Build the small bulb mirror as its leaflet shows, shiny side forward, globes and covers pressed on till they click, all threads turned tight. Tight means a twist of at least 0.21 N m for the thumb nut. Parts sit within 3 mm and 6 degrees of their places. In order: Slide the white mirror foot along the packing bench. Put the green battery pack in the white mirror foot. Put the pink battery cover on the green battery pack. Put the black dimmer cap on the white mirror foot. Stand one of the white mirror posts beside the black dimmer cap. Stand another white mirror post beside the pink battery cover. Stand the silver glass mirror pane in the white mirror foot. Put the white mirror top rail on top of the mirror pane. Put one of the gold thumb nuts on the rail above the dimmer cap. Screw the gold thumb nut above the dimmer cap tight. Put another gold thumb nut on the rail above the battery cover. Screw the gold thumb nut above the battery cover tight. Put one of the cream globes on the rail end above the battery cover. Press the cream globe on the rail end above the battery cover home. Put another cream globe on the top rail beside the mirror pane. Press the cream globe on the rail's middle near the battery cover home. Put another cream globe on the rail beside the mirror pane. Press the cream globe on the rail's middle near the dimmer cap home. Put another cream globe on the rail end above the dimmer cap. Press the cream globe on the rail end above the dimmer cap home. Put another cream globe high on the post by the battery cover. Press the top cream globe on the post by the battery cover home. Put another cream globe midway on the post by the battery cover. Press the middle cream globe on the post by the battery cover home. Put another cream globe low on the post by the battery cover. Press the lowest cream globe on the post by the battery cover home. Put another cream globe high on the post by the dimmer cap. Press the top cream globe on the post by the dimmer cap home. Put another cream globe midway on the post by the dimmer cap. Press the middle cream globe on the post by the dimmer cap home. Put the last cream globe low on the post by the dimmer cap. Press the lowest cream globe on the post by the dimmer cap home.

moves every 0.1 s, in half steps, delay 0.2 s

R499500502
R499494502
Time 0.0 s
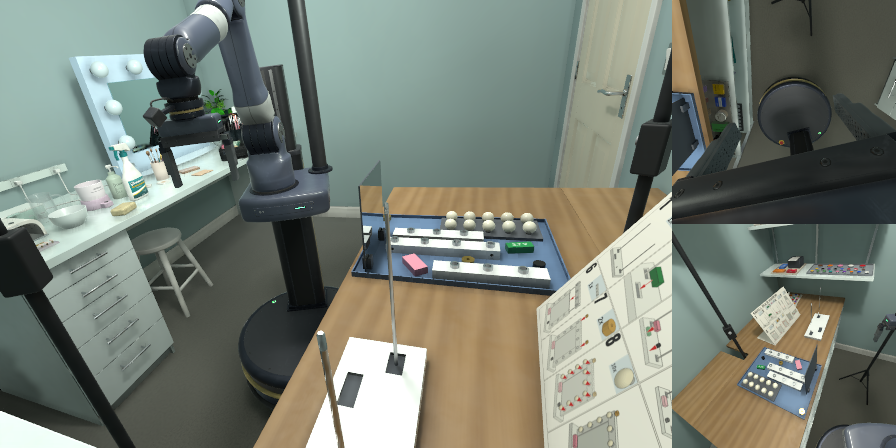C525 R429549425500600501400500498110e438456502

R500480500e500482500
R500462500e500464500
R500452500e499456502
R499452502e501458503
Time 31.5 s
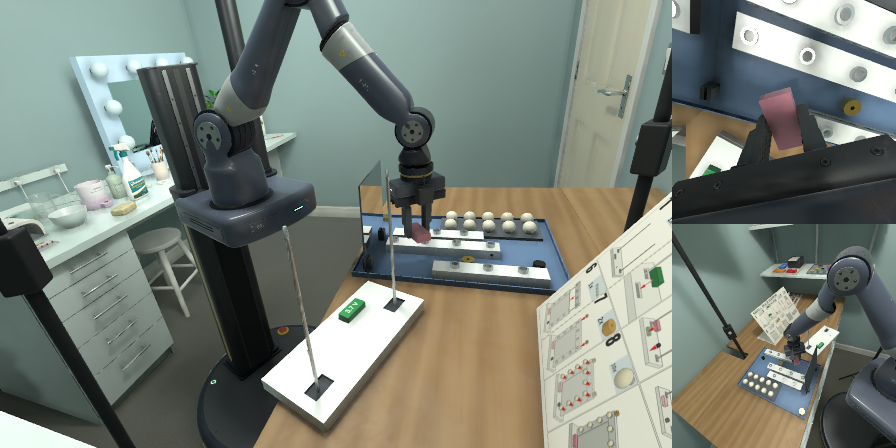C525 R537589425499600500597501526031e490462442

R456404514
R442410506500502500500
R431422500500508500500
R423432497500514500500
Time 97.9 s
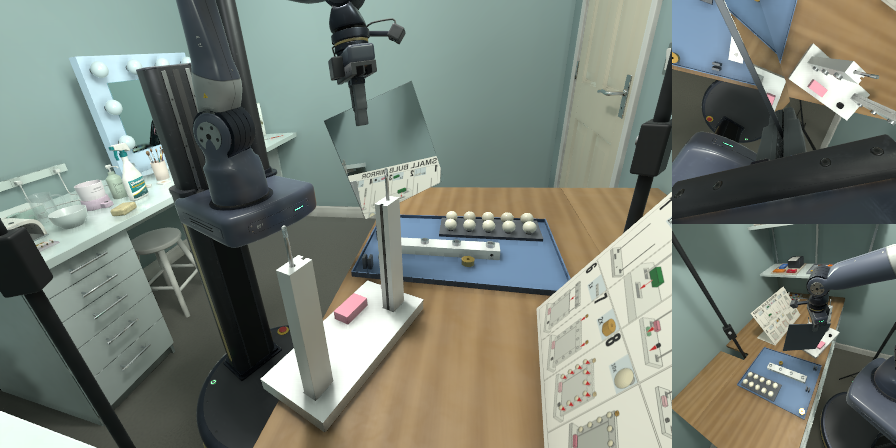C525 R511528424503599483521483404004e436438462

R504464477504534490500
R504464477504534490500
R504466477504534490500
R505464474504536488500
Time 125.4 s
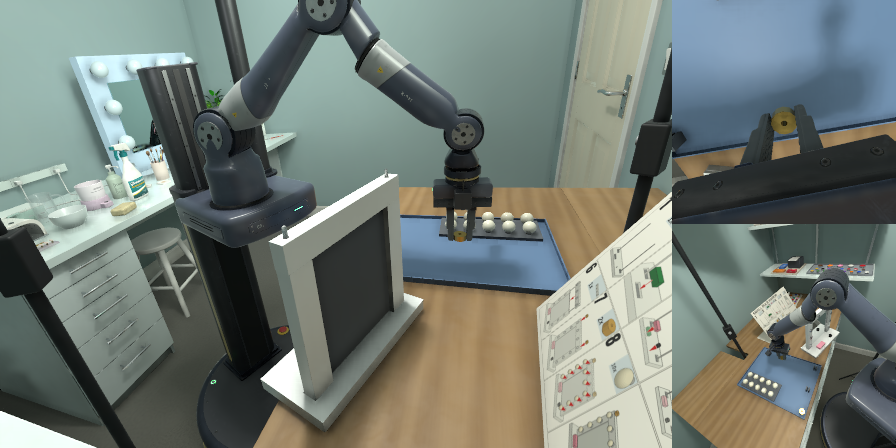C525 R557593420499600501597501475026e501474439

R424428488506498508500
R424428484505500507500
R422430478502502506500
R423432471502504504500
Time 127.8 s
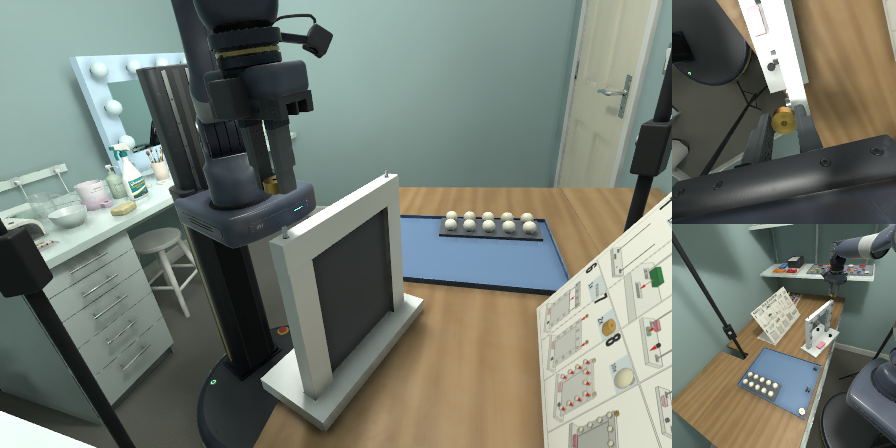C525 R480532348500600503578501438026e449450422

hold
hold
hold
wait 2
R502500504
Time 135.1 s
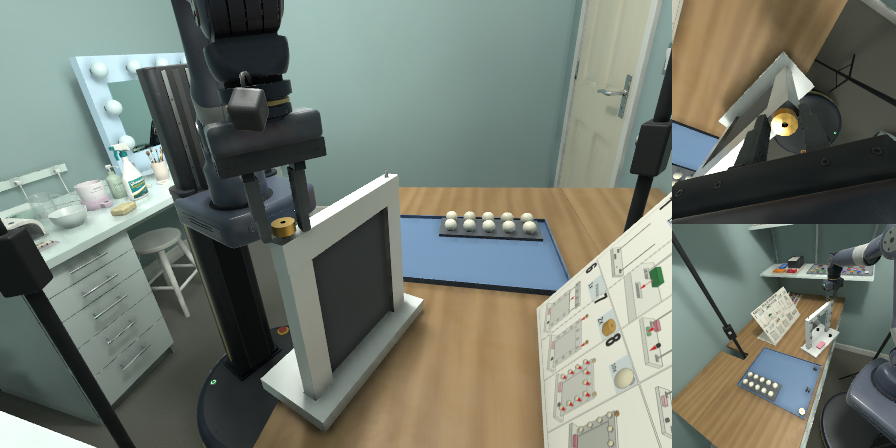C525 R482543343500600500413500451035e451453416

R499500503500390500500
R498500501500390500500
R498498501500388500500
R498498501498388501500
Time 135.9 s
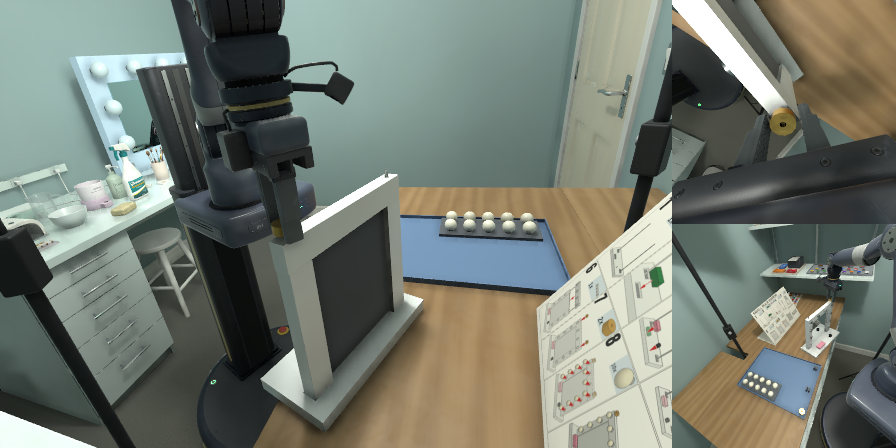C525 R482543343500600501560501420035e451454416

R498500501500478500465
hold
hold
hold
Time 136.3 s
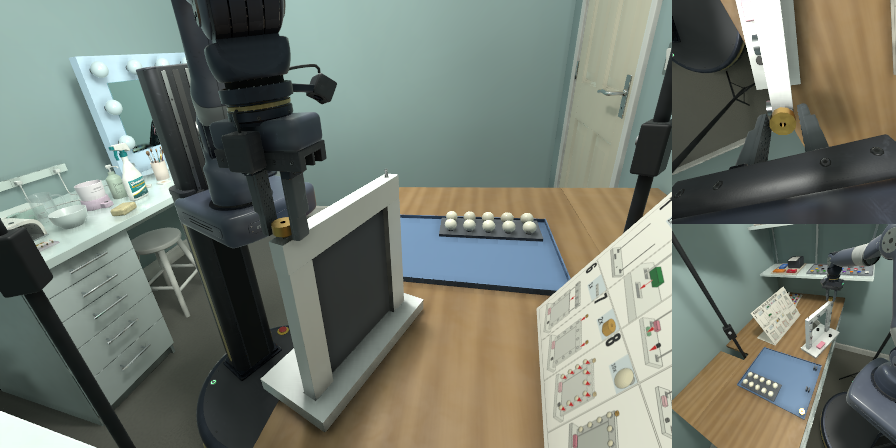C525 R482543343500600501587501450029e452454416

R500498500500508500500
R500498500499548498500
R500498500499590498500
R500498500500608500500
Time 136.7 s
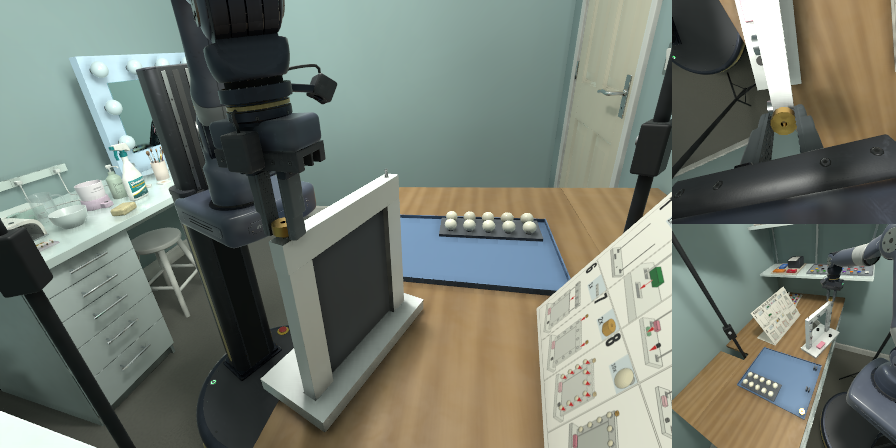C525 R481543343500600501583501444027e452454416

R500498500500612500500
R500498500500614500500
R500498500500614500500
R500498500500612500500
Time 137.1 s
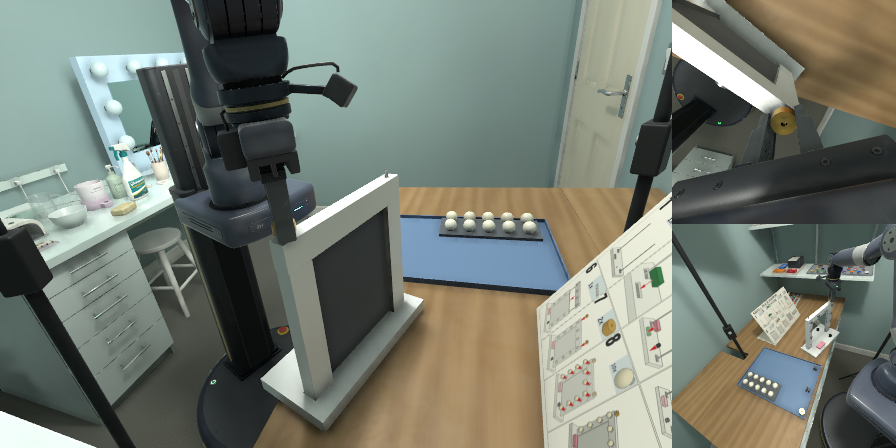C525 R481543343500600501517501401027e451454416

R500498500500610500500
R500498500500614500500
R500498500500614500500
R500498500500612500500
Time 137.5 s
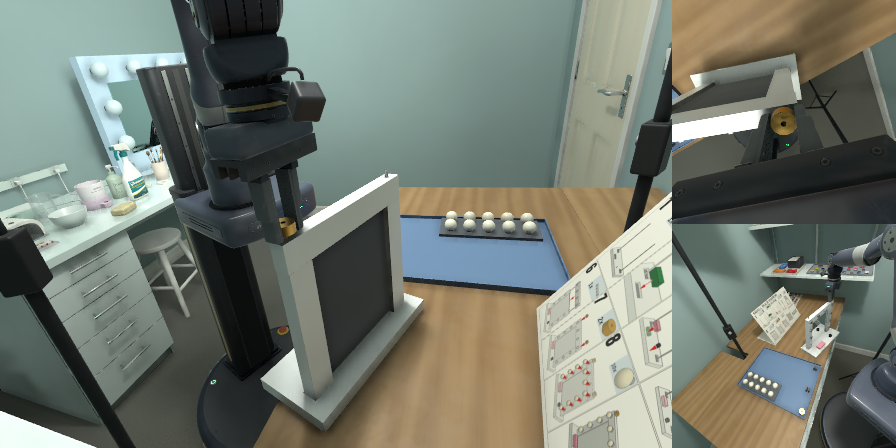C525 R481543343500600501436501423027e451453416

R500498500500614500500
R500498500500612500500
R500498500500612500500
R500498500500612500500
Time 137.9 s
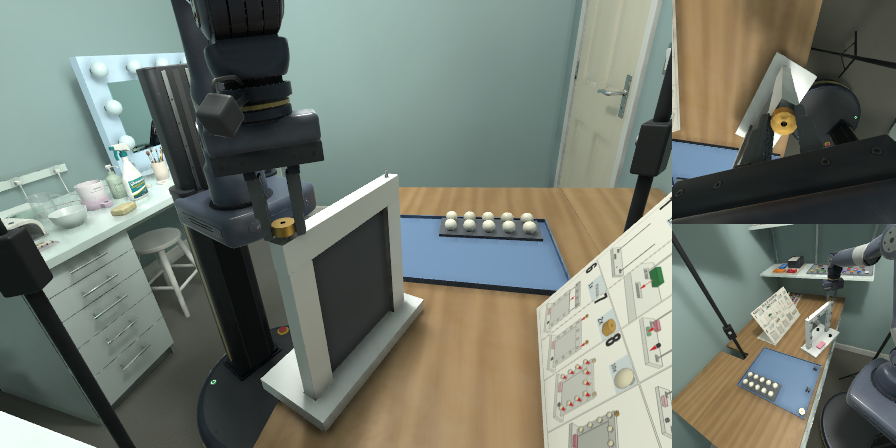C525 R481543343500600501400500497026e451453416

R500498500498612501500
R500498500498612501500
R500498500500612500500
R500498500499614498500
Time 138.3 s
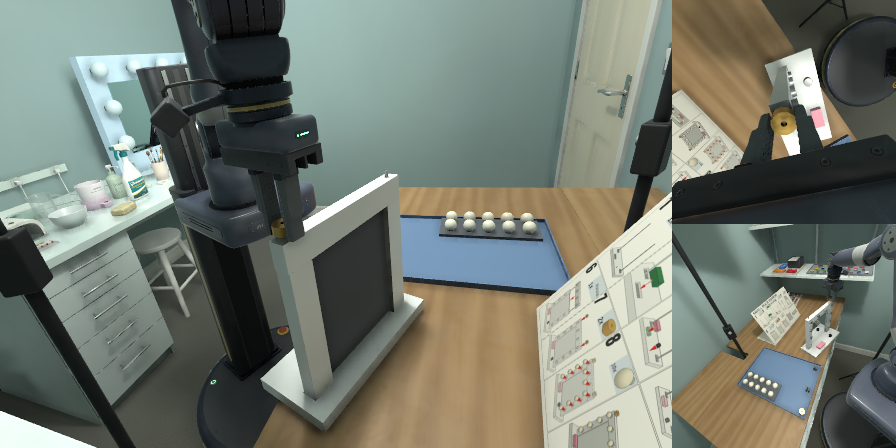C525 R481543343499600500431499573026e451453416

R500498500499614498500
R500498500500614500500
R500498500500612500500
R500498500500610500500
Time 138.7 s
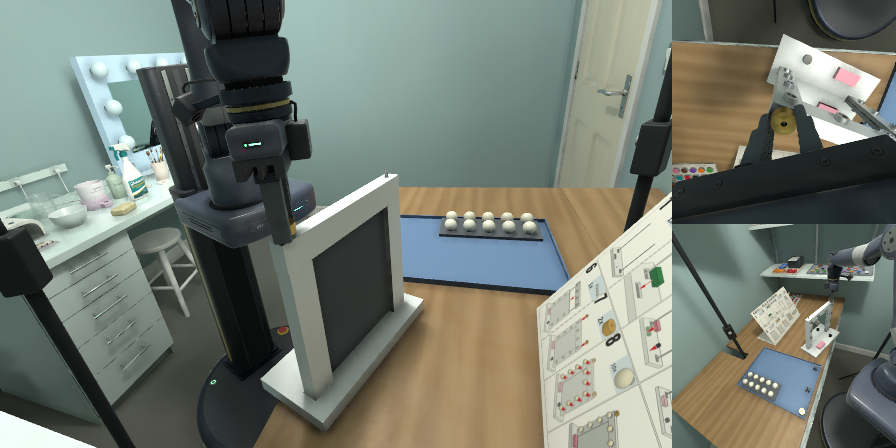C525 R481543343500600501511499599026e451454416

R500498500500606500500
R500498500498566501500
R499498503
hold
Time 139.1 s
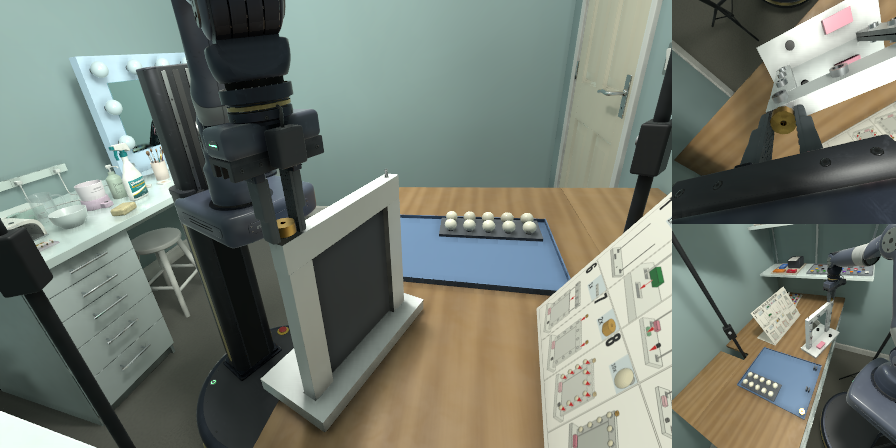C525 R482543343500600501577500563025e452454416

R499498503500500500500
hold
R499498503500500500510
hold
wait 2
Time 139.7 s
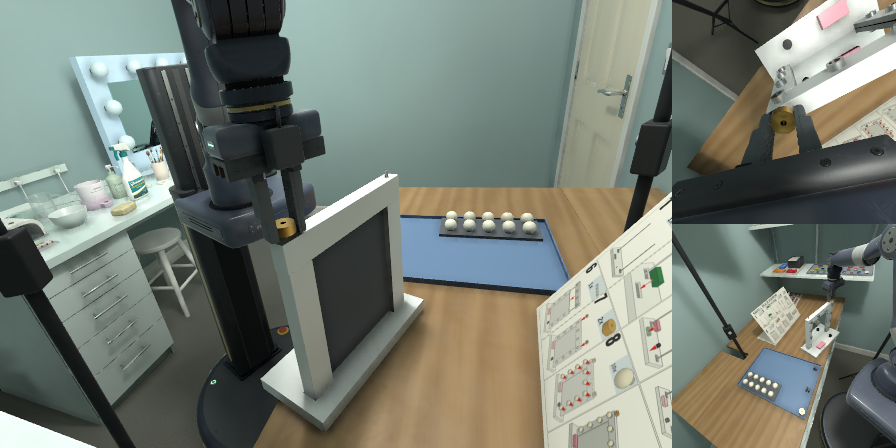C525 R482543343500600501580500560026e452454416

R498498501500492500500
R498498501500454500500
R498500501500412500500
R498500501500394500500
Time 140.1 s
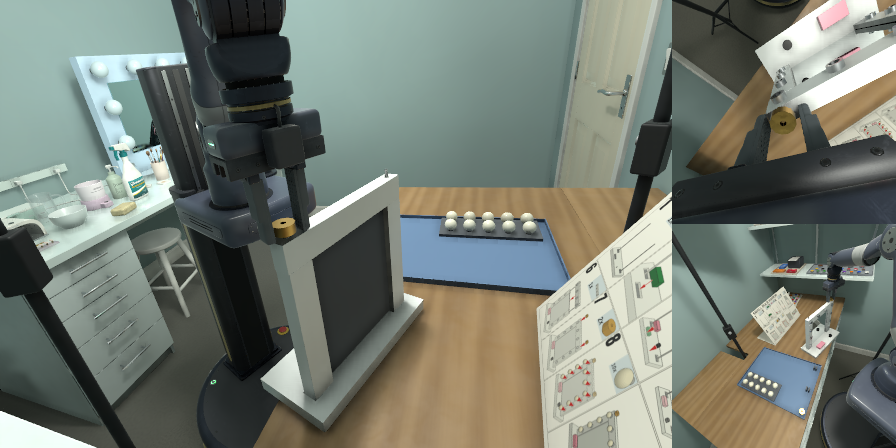C525 R482543343500600501578500562035e452454416

R501498502500390500500
R501498502500390500500
R498498501499388498500
R498500501499388498500
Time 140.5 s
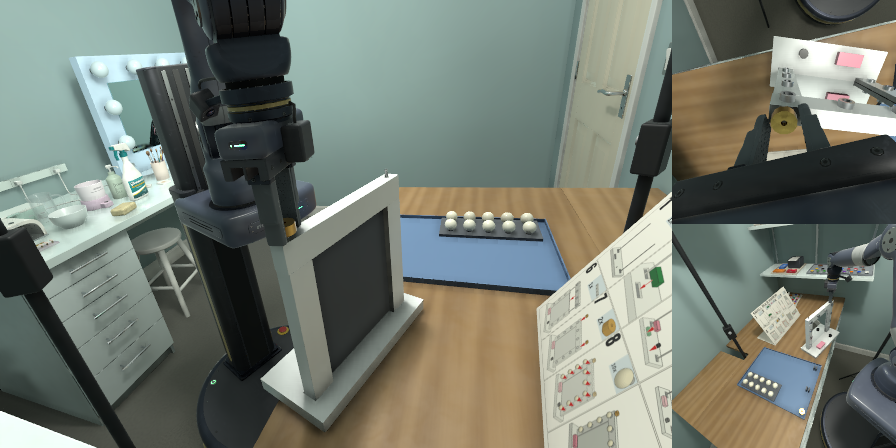C525 R482543343499600501515499599035e452454416

R498500501500388500500
R499498503500390500500
R499498503500388500500
R499498503500390500500
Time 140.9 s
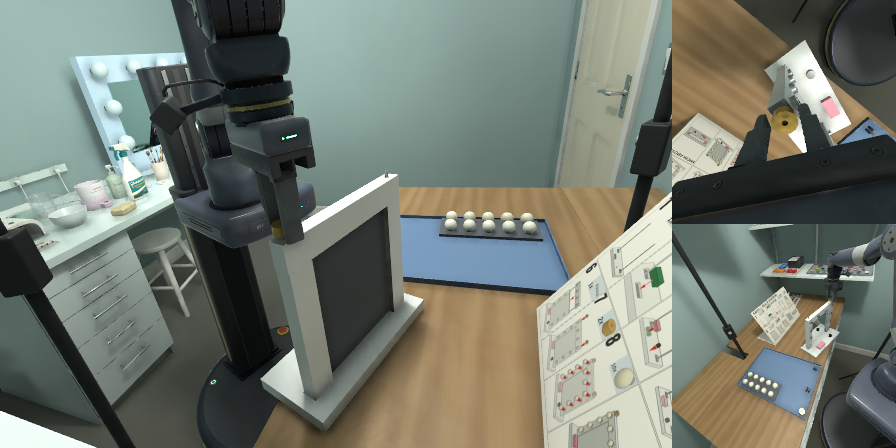C525 R482543343500600500436500577035e451453416

R498500501500390500500
R498500501500388500500
R498498501500388500500
R499498503500390500500
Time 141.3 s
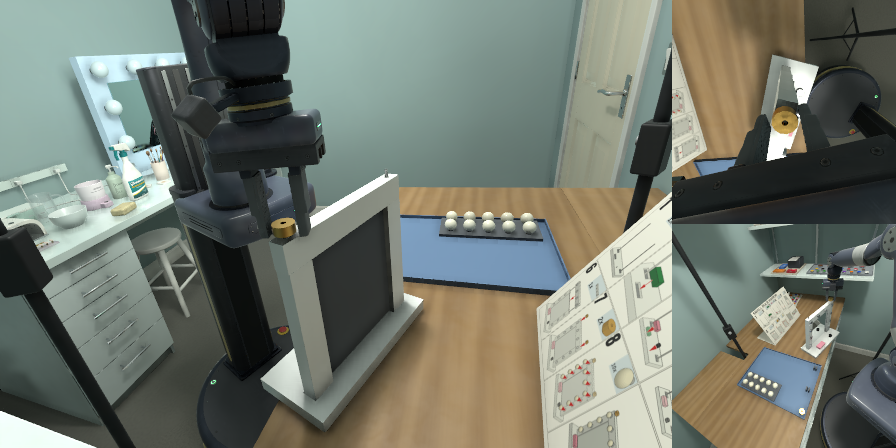C525 R482543343500600500400500503035e451453416

R498498501500388500500
R500498500500388500500
R500498500500390500500
R499500503498390501500
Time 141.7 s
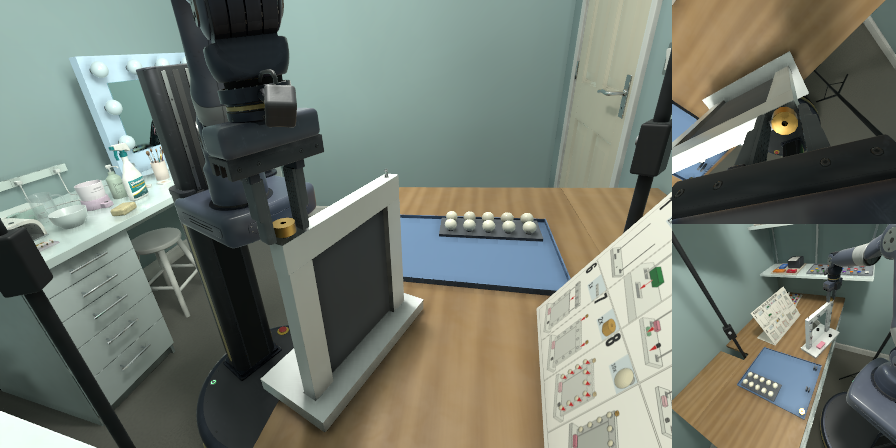C525 R482543343500600501432501427035e451453416

R499500503497390499500
R499498503500388500500
R498498501500390500500
R498498501500388500500
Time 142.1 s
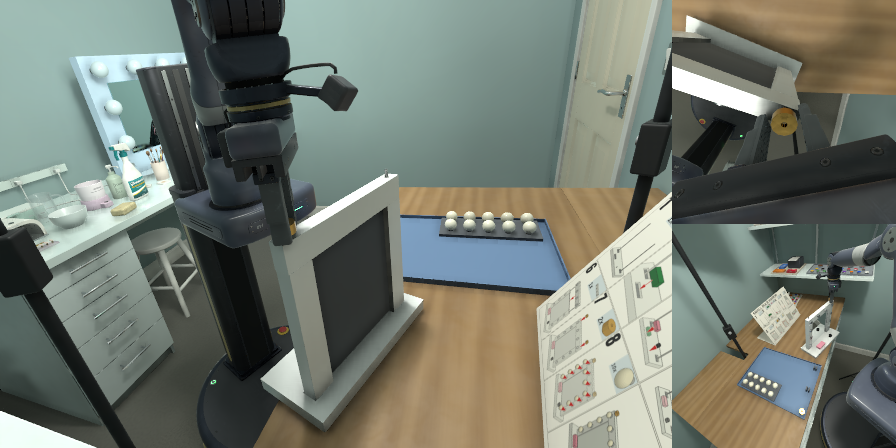C525 R482543343500600500509500400035e451453416

R498498501500390500500
R498498501500388500500
R498500501500396500500
R498500501500438500500
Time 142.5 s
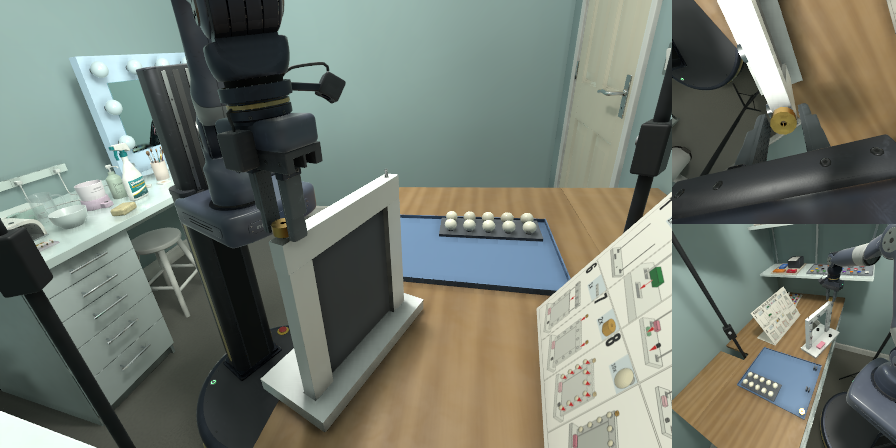C525 R482543343500600501580501441035e451454416

R501498502500480500465
hold
hold
R500498500499500498500
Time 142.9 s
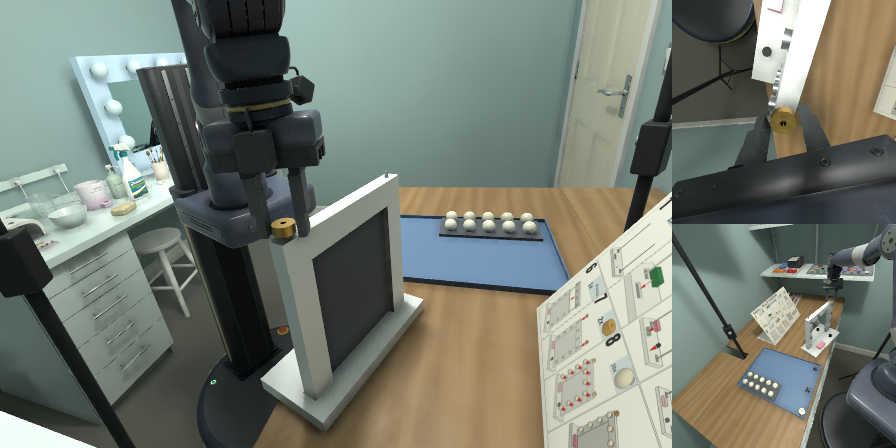C525 R482543343499600501599501486033e452454416

R500498500499508498500
R500498500500548500500
R500498500500588500500
R500498500498608501500
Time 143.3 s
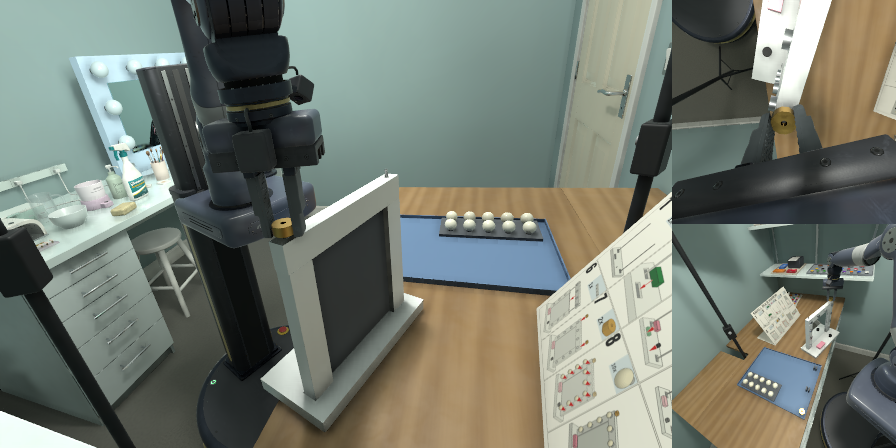C525 R481543343500600501599501484025e451454416

R500498500498612501500
R500498500500612500500
R501498502500610500500
R501498502500612500500
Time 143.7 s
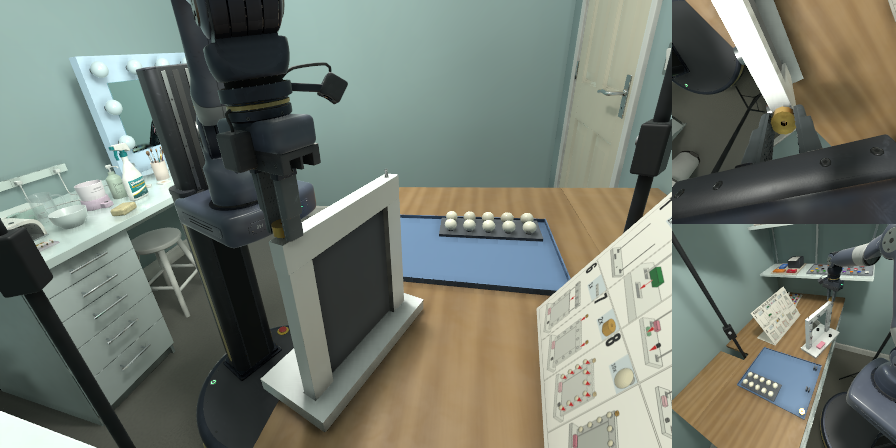C525 R481543343500600501561501421025e451454416

R500498500500612500500
R500498500500610500500
R500498500500614500500
R500498500500612500500
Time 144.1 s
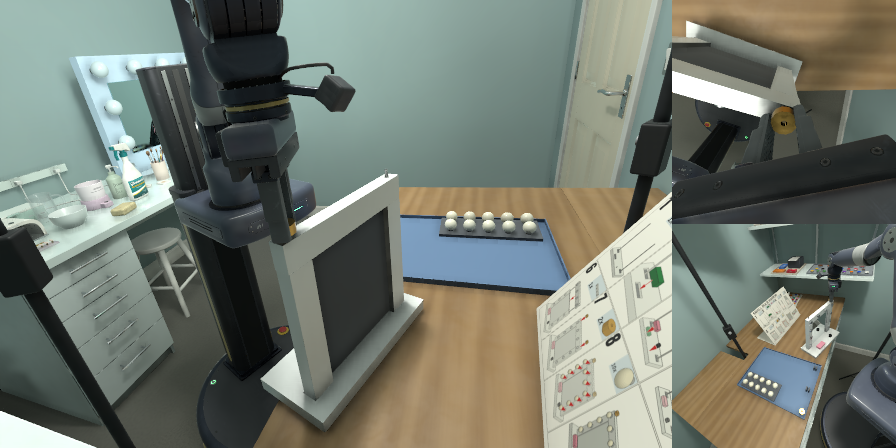C525 R481543343500600501483501401025e451453416

R500498500500612500500
R500498500500612500500
R501498502500612500500
R501498502500612500500
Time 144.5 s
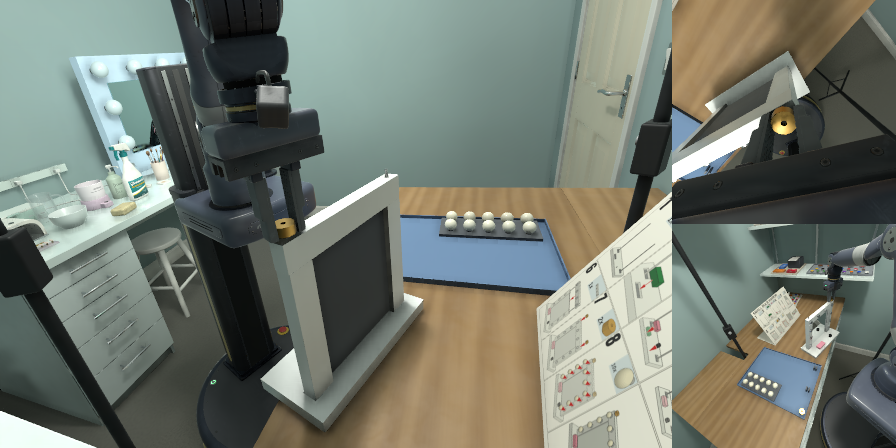C525 R481543343500600500414500448025e451453416

R501498502500612500500
R500498500500610500500
R500498500500612500500
R500498500500612500500
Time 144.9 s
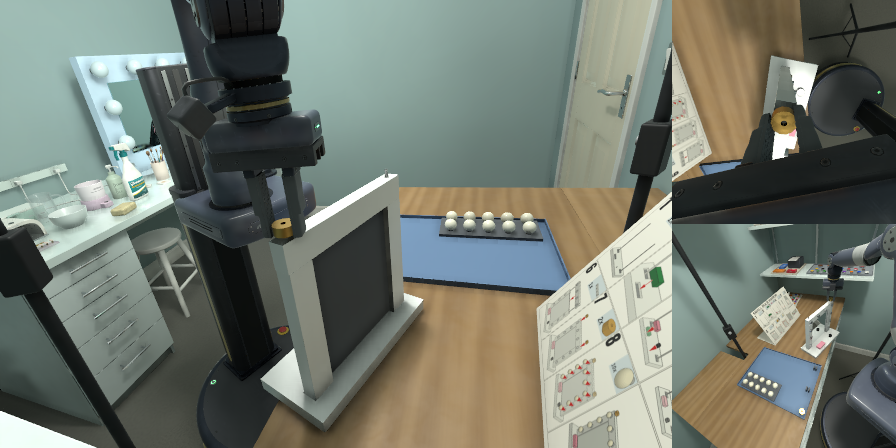C525 R481543343500600500404500530025e451453416

R500498500500610500500
R500498500500612500500
R501498502500612500500
R501498502500610500500
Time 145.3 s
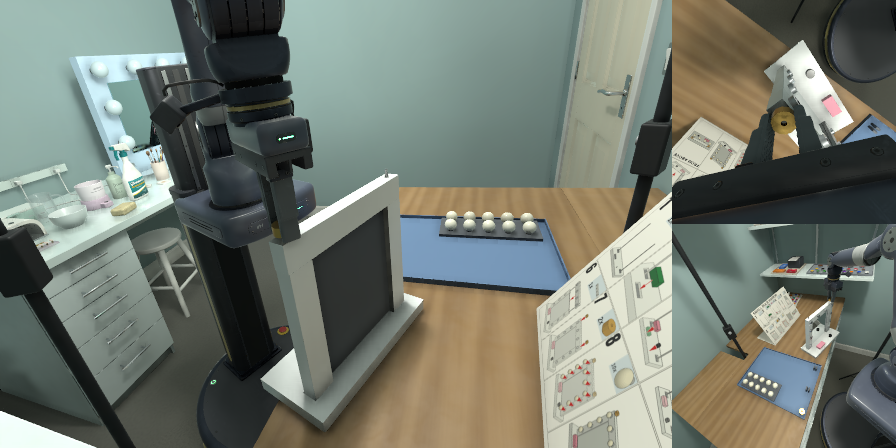C525 R481543343500600500458500591025e451453416

R500498500500612500500
R500498500500610500500
R500498500500604500500
R500498500500566500500
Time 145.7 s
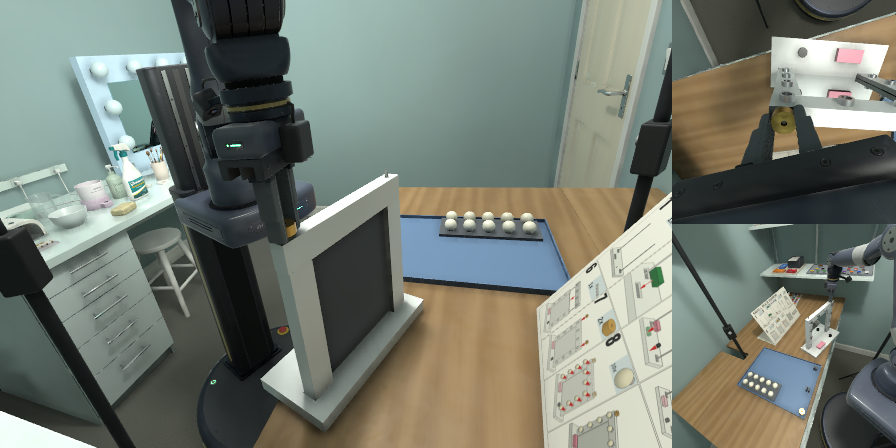C525 R481543343499600501541500591025e452453416

hold
hold
hold
R501498502500500500510
